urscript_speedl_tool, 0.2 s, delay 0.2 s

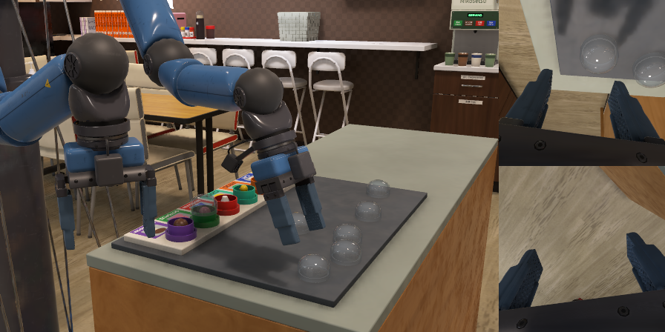R -188 287 701, 0 100 0, 93 0 38, 94. L 81 330 813, 30 92 -24, 62 0 78, 63. Base. Camera 1226, 0 27 96, 100 1 0

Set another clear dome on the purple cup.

speedl(in_tool([0.000, 0.000, 0.000, 0.00, 0.00, 0.00]), a=5) # right
rq_move(0) # right
speedl(in_tool([0.001, -0.001, 0.009, 0.00, 0.00, 0.00]), a=5) # left
rq_move(83) # left
set_base([0.000, 0.000, 0.00])
